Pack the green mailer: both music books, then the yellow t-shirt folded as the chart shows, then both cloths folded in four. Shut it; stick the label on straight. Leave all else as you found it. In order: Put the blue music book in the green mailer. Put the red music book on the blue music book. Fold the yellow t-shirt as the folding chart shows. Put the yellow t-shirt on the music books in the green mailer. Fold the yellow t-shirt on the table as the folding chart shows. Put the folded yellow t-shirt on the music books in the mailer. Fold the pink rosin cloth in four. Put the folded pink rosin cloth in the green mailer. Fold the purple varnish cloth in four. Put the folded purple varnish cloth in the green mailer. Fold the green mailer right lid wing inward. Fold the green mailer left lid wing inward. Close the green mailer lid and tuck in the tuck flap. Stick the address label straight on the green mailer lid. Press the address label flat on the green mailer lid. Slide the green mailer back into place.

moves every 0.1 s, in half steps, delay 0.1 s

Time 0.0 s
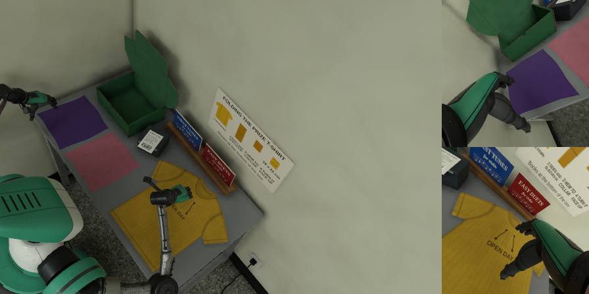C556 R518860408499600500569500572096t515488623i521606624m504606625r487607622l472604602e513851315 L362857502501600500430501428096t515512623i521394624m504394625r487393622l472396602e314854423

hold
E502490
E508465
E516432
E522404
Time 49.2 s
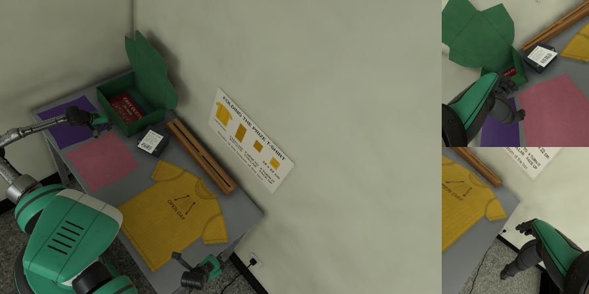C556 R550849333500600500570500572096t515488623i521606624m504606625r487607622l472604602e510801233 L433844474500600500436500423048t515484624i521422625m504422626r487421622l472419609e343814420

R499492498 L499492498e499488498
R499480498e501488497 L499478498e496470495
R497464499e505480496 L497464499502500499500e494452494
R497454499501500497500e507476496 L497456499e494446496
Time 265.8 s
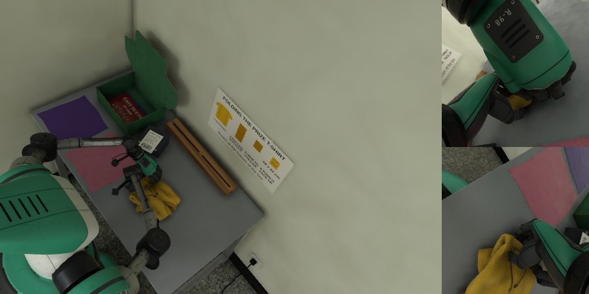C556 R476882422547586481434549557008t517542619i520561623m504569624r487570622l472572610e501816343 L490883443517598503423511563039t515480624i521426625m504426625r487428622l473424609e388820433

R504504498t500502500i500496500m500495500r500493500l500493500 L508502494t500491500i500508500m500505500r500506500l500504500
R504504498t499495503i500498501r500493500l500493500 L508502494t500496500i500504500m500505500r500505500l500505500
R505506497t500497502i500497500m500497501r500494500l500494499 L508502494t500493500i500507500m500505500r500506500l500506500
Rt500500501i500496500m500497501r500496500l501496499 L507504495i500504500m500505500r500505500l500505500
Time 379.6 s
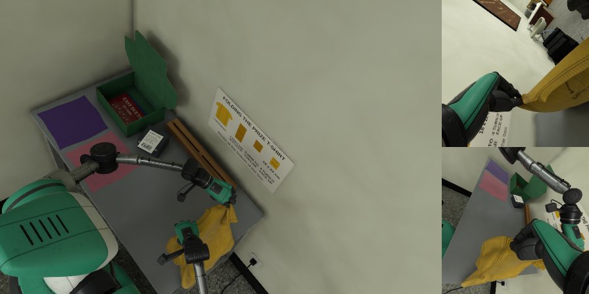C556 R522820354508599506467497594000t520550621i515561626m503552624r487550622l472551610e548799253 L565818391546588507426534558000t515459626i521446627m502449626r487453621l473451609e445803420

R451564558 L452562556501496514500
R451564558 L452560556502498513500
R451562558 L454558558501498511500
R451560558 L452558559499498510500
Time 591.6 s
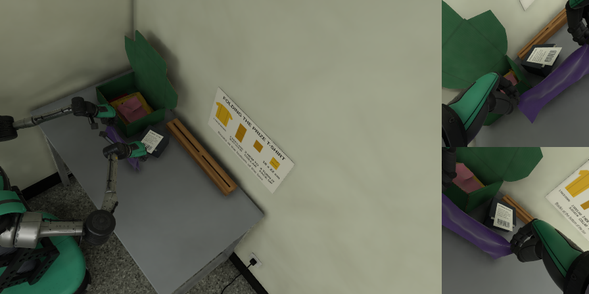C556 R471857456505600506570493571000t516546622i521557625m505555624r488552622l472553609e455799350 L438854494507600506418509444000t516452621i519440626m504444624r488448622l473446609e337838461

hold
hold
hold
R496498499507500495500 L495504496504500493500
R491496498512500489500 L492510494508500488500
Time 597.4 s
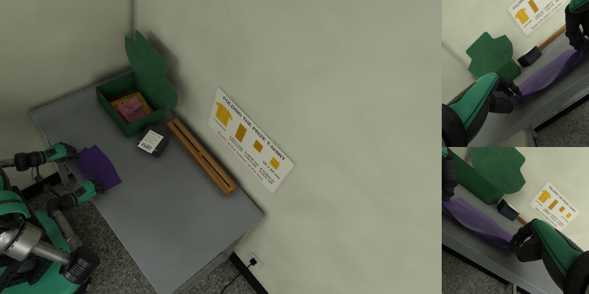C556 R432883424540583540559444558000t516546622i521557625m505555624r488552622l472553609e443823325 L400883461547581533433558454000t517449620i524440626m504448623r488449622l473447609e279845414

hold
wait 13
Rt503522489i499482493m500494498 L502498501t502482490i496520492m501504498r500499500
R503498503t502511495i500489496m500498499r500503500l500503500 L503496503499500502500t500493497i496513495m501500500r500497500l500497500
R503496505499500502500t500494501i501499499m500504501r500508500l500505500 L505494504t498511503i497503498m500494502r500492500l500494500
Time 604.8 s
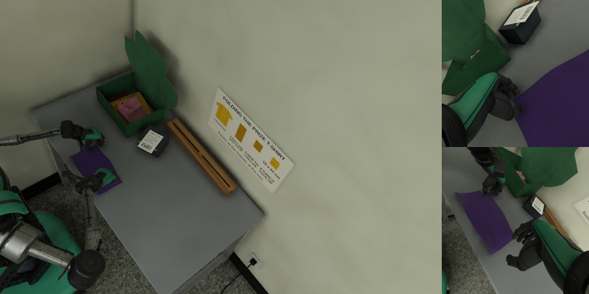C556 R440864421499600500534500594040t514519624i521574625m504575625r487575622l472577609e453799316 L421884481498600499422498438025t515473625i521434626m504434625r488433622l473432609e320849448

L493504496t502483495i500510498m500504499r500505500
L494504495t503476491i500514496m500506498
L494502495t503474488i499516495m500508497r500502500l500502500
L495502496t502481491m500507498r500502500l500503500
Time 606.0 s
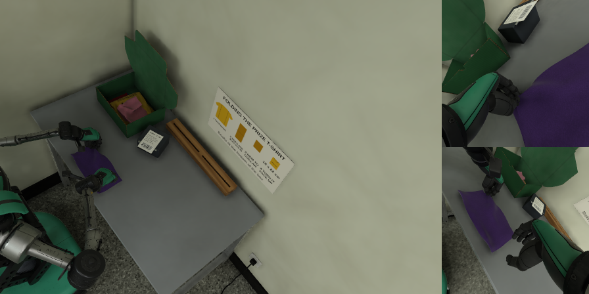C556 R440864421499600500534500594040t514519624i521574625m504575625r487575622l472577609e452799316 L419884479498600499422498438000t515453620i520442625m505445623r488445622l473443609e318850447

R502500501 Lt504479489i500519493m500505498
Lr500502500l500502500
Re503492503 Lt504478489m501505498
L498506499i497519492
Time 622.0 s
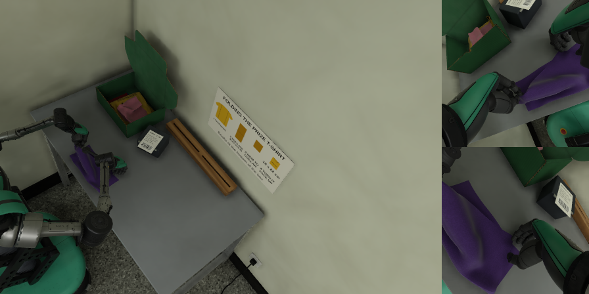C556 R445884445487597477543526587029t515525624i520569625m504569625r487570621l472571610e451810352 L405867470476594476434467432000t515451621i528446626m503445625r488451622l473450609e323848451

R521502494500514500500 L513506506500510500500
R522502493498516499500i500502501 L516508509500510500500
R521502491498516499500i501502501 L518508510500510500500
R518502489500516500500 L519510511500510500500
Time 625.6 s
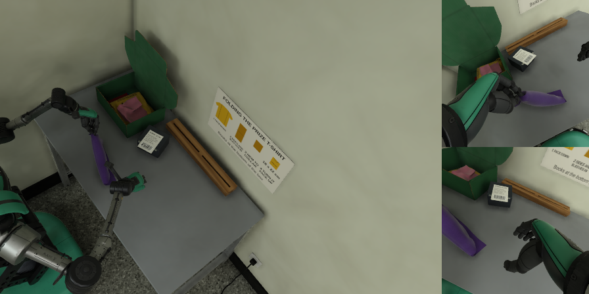C556 R468853419467592520573511568067t515506624i521588626m504588625r487588621l474586610e451795310 L424832469512594467422488438000t515450621i528447626m503445625r488451622l473450609e335840460

R509474489512504505500 L512442492493496486500e509480523
R506476492512504505500 L514444493493496486500e514482517
R505476494512504505500 L514444493492496488500e521484510
R507478495509504505500 L514444493492496488500e518480516
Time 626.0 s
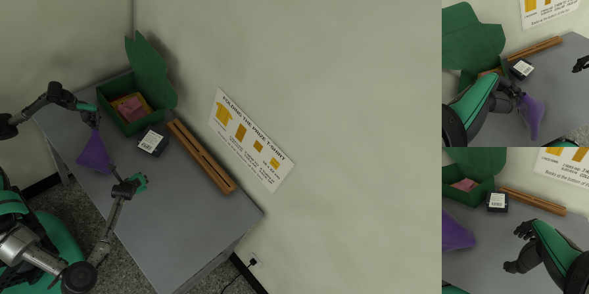C556 R469848418465589528574508567070t515504624i521589626m504589625r487590621l473588610e449793305 L427820467521591463423492437000t515450621i528447626m503445625r488451622l473450609e338836463

R508480497509506505500 L512446492493496489500e512478520
R507482498509504502500 L511454493493498489500e512482513
R503486497507504504500 L510460495495498490500
R503488497506502502500 L507468495495498493500
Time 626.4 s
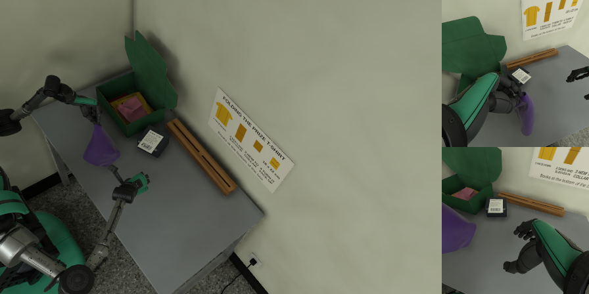C556 R470845418463587534576507565070t515504624i521589626m504589625r487590621l473588610e448791303 L430812466527588460424495436000t515450621i528447625m503445625r488451622l473450609e341833466

R503492497 L505478497498498496500
hold
L500496500
hold
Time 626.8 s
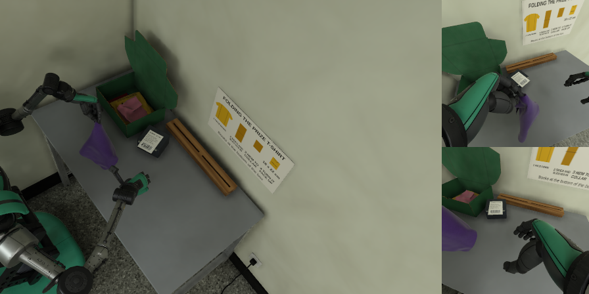C556 R471844417463586535576506565070t515504624i521589626m504589625r487590621l473588610e448791302 L430809465529587460424495435000t515450621i528447625m503445625r488451622l473450609e342832466

hold
hold
hold
hold
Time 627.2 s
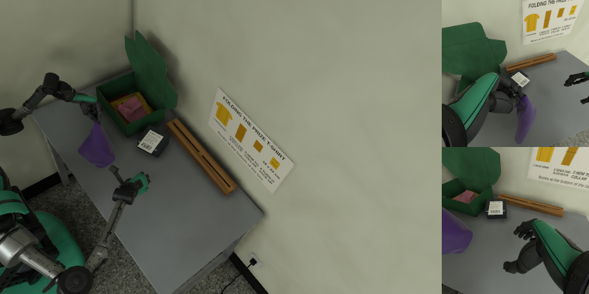C556 R471844417463586535576506565070t515504624i521589626m504589625r487590621l473588610e448791302 L430809465529587460424496435000t515450621i528447625m503445625r488451622l473450609e342832466

L500500500
hold
hold
hold
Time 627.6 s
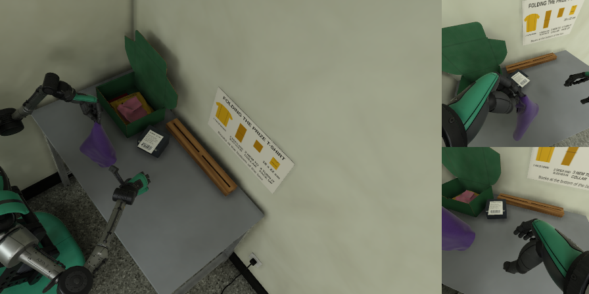C556 R471844417463586535576506565070t515504624i521589626m504589625r487590621l473588610e448791302 L430809465529587460424496435000t515450621i528447625m503445625r488451622l473450609e342832466

hold
hold
hold
hold
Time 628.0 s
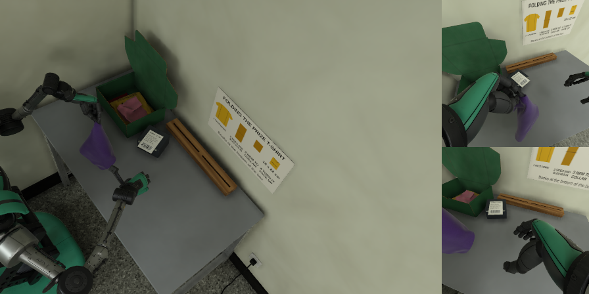C556 R471844417463586535576506565070t515504624i521589626m504589625r487590621l473588610e448791303 L430809465529587460424496435000t515450621i528447625m503445625r488451622l473450609e342832466

R500498500
hold
hold
hold
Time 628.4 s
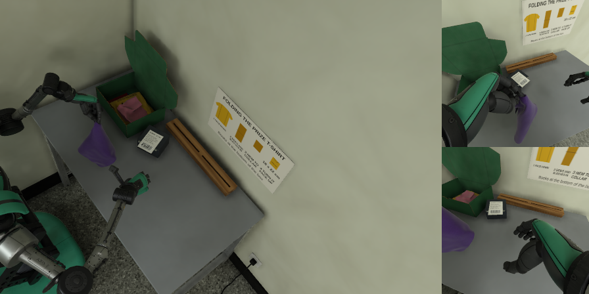C556 R471844417463586535576506565070t515504624i521589626m504589625r487590621l473588610e448791303 L430809465529587460424496435000t515450621i528447625m503445625r488451622l473450609e342832466

hold
hold
hold
hold
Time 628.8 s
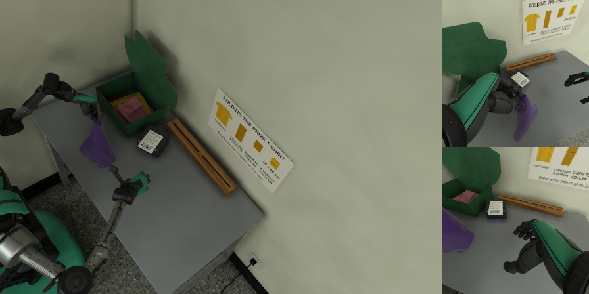C556 R471844417463586535576506565070t515504624i521589626m504589625r487590621l473588610e448791303 L430809465529587460424496435000t515450621i528447625m503445625r488451622l473450609e342832466

hold
hold
hold
hold
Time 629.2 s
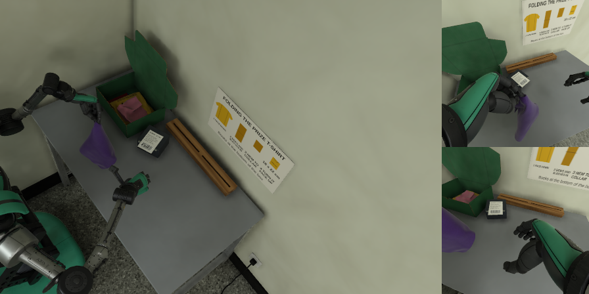C556 R471844417463586535576506565070t515504624i521589626m504589625r487590621l473588610e448791303 L430809465529587460424496435000t515450621i528447625m503445625r488451622l473450609e342832466

hold
hold
hold
hold
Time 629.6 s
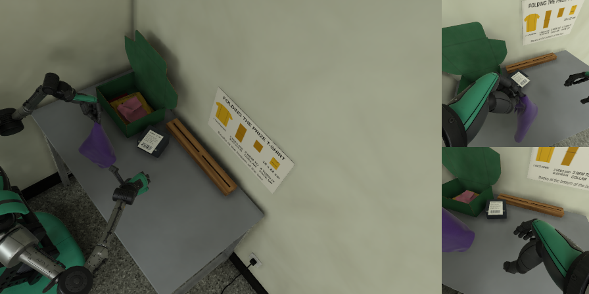C556 R471844417463586535576506565070t515504624i521589626m504589625r487590621l473588610e448791303 L430809465529587460424496435000t515450621i528447625m503445625r488451622l473450609e342832466

hold
hold
hold
hold
hold
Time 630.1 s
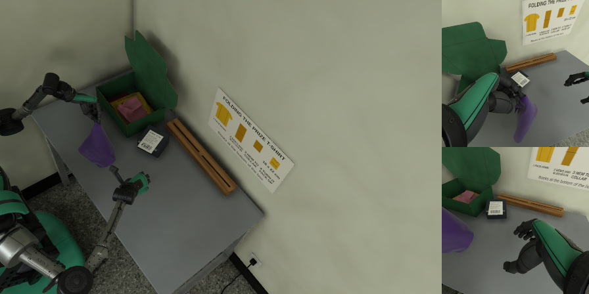C556 R471844417463586535576506565070t515504624i521589626m504589625r487590621l473588610e448791303 L430809465529587460424496435000t515450621i528447625m503445625r488451622l473450609e342832466

R499500502502500501500 L500498500500506500500
R497500500 L500496500500512500500
R498500499502500501500 L499494502502516501500
R497500497502498501500 L497492500503520500500
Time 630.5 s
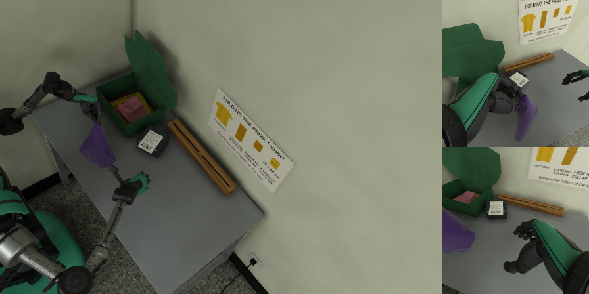C556 R470844417463586536576506565070t515504624i521589626m504589625r487590621l473588610e448791302 L430808465526587458420496441000t515450621i528447625m503445625r488451622l473450609e343831467

R497502497503498503500 L498492499504524501500
R497502497503498503500 L498490499504526501500
R497502497503498503500 L500490500503528503500
R496502499503498503500 L499490502503532503500
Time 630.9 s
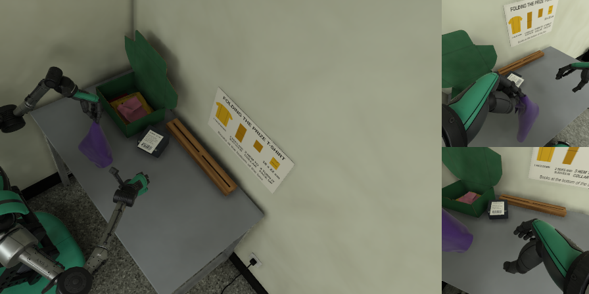C556 R470844417461584537575506566070t515504624i521589626m504589625r487590621l473588610e447791302 L430807465517589457410496456000t515450621i528447625m503445625r488451622l473450609e344828469

R494502498503498503500 L497488500504534501500
R495502496503498503500 L498488499504534501500e506474521
R495500496503496503500 L498488499504534501500e498468530
R494500498503496503500 L498488499504534501500e495464533
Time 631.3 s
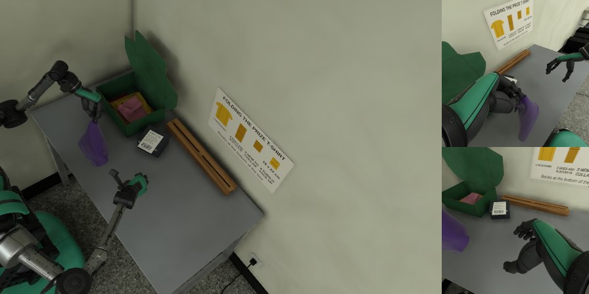C556 R469845416458583538573506568070t515504624i521589626m504589625r487590621l473588610e447791301 L429805465505590457402496480000t515450621i528447625m503445625r488451622l473450609e345822473

R494500498505498504500 L497488497503534500500e497466529
R494502498505498504500 L496490499503534500500e503472518
R494504498503498503500 L496490499504532498500e508478509
R494502498503498503500 L497492497503532497500e507476511
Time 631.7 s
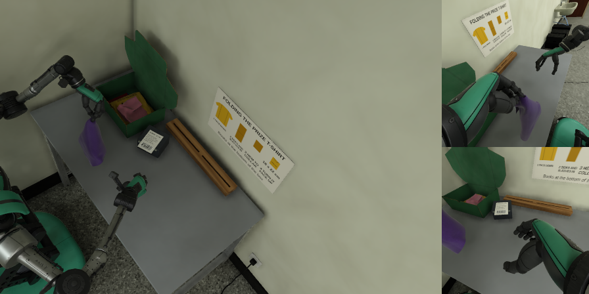C556 R467845416456581539572506569070t515504624i521589626m504589625r487590621l473588610e446791300 L428802464494592460400497507000t515449620i528448625m503445625r488451622l473450609e346816478

R493502496503498503500 L497492497503532497500t504479488e503472515
R491502498505496504500 L497492497503532497500e504474514
R490502499505496504500 L495492496504532495500e505474512
R491502498505498504500 L493492496503532497500m501509495e502472513
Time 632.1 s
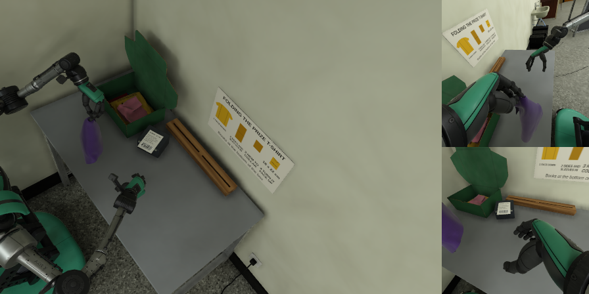C556 R465845416453578541570506571070t515504624i521589626m504589625r487590621l473588610e446791299 L427801464488593465405499530000t515449620i528448625m503445625r488451622l473450609e347811480

R490502497505498504500 L493490496503534497500e501466514
R487504497505498504500 L494492495504534495500e502466513
R487504497503496503500 L494494495504534495500e508474506
R488504498503496503500 L493494496503534497500e510474506
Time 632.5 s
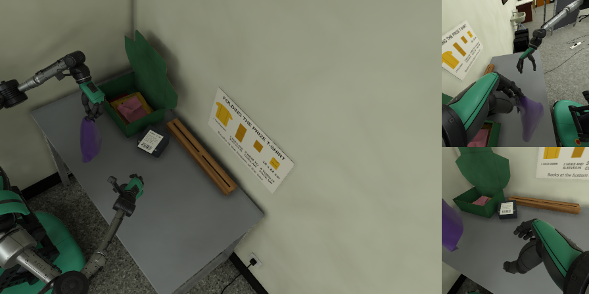C556 R463846415450576542569506572070t515504624i521589626m504589625r487590621l473588610e445790298 L425800463483594470413500550000t515449620i527448625m503444625r488451622l473450609e347804483

R488504498505498504500 L492494494503534497500e510470506
R488502498505498504500 L494492495503532497500e508468506
R488500498505498504500 L494492495503532497500e509466505
R488504498504496501500 L494494495503532497500e510468503
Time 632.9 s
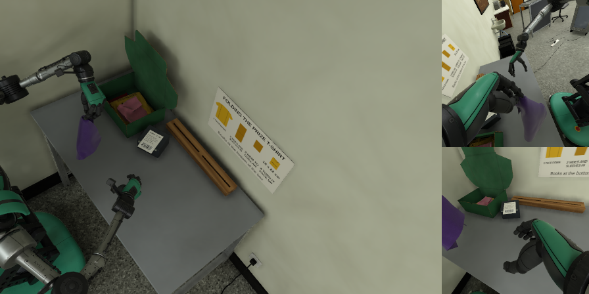C556 R461847415448573543568505573070t515504624i521589626m504589625r487590621l473588610e445791297 L424799462478595477428500569000t514449620i527448625m503444625r488451622l473450609e349798484

R490502499504496501500 L494494495503532497500e507466504
R490502499505498504500 L495494493503532497500e510466501
R490504499505498504500 L495496493503532497500e514468499
R490504499503496503500 L495494493503534497500e514468496
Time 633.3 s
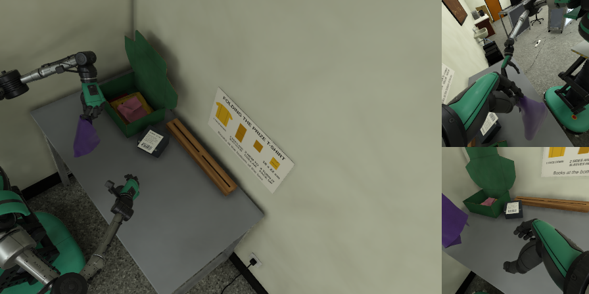C556 R459847415445571544566504575070t515504624i521589626m504589625r487590621l473588610e444791297 L423797461476596485446500584000t514448620i527448625m503444625r488451622l473450609e351791484

R490502499504496501500 L494496495501536498500e515468495
R490502499504496501500 L494494495500536497500e516468493
R488504498506496502500 L495496493500534497500e514470493
R490502499 L495496493501534496500e514468493
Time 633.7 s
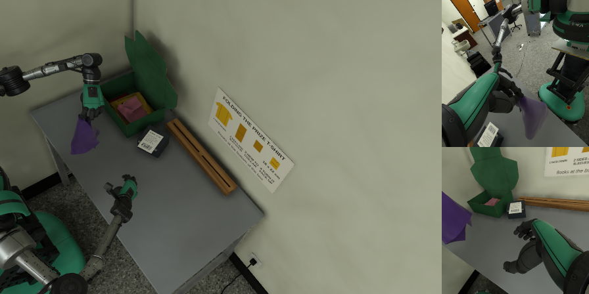C556 R456848415443569545564502577070t515504624i521589626m504589625r487590621l473588610e444791297 L422797460475596492469500595000t514448620i527449625m503444625r488451622l473450609e354785483

R490502499503498503500 L494496495503532497500e515472492
R490502499503496503500 L495496496501530498500e513472490
R490502499 L497498495500526497500e508472494
R493502499503498503500 L498498496500522497500
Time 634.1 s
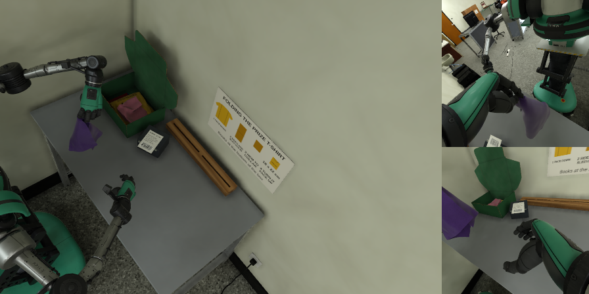C556 R454848414441567545562502578070t515504624i521589626m504589625r487590621l473588610e444792296 L421796460475597498490499599000t514448620i527449625m503443625r488451622l473450609e357779481

R494500500 L497496497501516498500e504478495
L497498497500512500500
R497500500
hold
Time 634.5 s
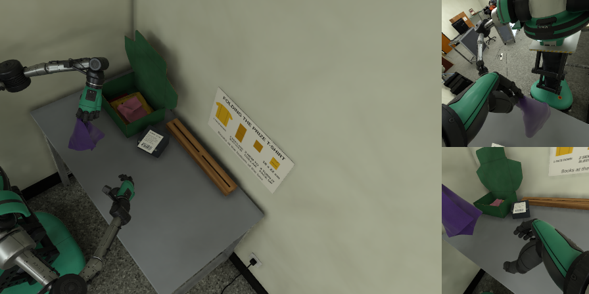C556 R454848415441566546562501579070t515504624i521589626m504589625r487590621l473588610e444792296 L420796459476597500499499600000t514448620i527449625m503443625r488451622l473450609e357776481

hold
hold
R500500500501498498500
hold
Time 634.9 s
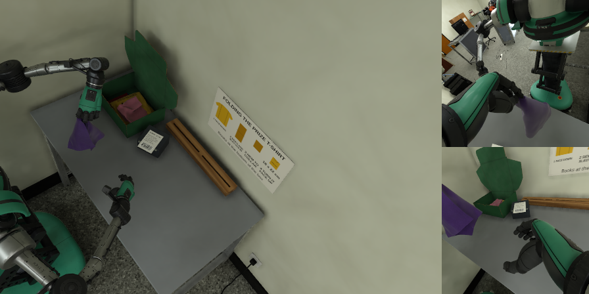C556 R454849415441566546561501579070t515504624i521589626m504589625r487590621l473588610e444792296 L420796459476597500499500600000t514448620i527449625m503443625r488451622l473450609e358776481

R500498500500500500500
hold
hold
hold
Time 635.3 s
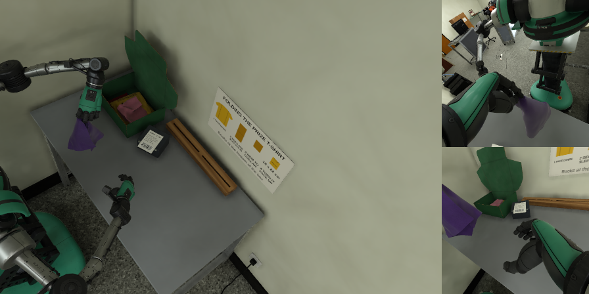C556 R454848415441566546562501579070t515504624i521589626m504589625r487590621l473588610e444792296 L420796459476597500499500600000t514448620i527449625m503443625r488451622l473450609e358776481

hold
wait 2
R499500502t500502500i500501500m500499500r500499500l499502499
R499494510500494500500t500503500i500501500r500498500
R499488520500488500500t501508500i500497500m500498500r500497500l499501500
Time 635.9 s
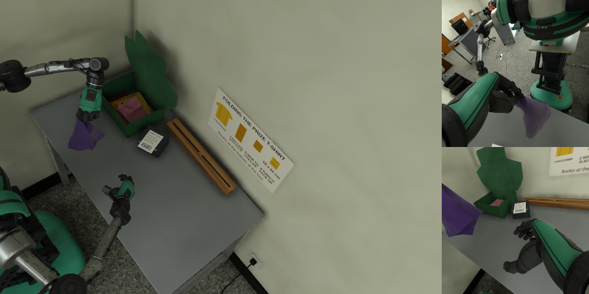C556 R454849415440566545561501579069t515505624i521590626m504589625r487589621l473587610e444792297 L420796459476597500499499600000t514448620i527449625m503443625r488451622l473450609e358776481

R500480531500482500500t500502500m500497500
R502476538500478500500t500502500i500496500m500496500r500497500l500500499
R502472547500474500500t500502500i500501500m500499500
R501470551500470500500t500508500i500498500m500499500r500496500l500498499
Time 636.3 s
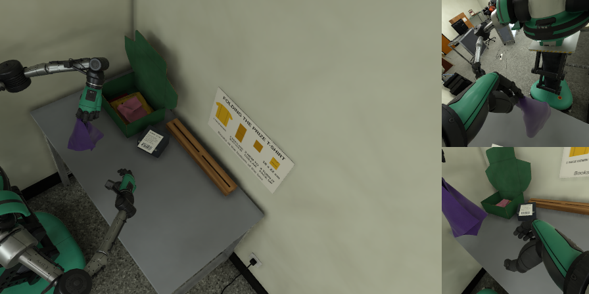C556 R454845421435566537550501587062t515509624i521586626m504586625r487586621l473587610e448797305 L420796459476597500499499600000t514448620i527449625m503443625r488451622l473450609e358776481

R499470554500468500500t500501500i500499500m500498500r500498500
R497470556500468500500t500501500i500496500m500495500r500497500l500497500
R496472554501470498500i500496500r500498500
R493476552501470498500t500502500i500496500m500496500r500496500l500497500e519508582
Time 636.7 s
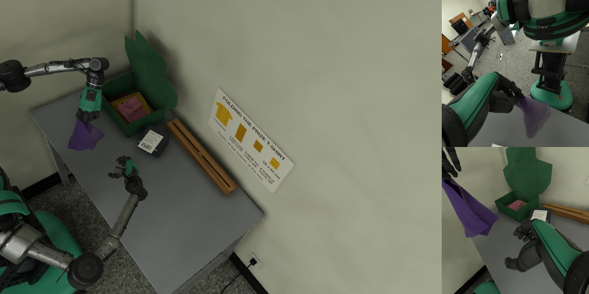C556 R453838433427566519526501597055t515513624i521583626m504582625r487582621l473584609e453802321 L421796459476597500499499600000t514448620i527449625m503443625r488451622l473450609e358776481

R488484548500470500500i500496500e515504578
R482488545500472500500t500505500i500498500r500496500l500497500
R479494543500474500500t500501500i500498500m500498500r500498500
R475496542500476500500t500503500i500498500r500497500l500497500
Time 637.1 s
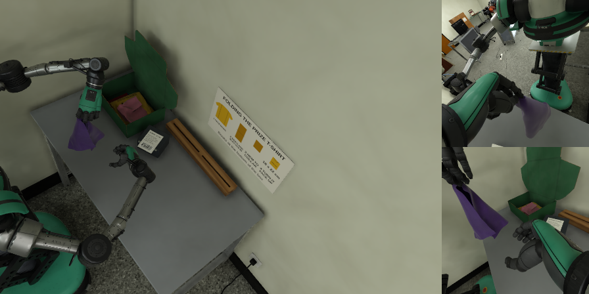C556 R450835441425566506508500600049t515516624i521580626m504580625r487579622l473581609e455803338 L421796459476597500499499600000t514448620i527449625m503443625r488451622l473450609e358776481

R471500543500476500500t500510499i500493499m500496499
R469500545501476498500t500504500i500495500m500496500r500497500l500497500
R471500543501476498500t500504500i500497500m500497500
R473498538500478500500t500508499i500495500m500496500r500496500l500496500
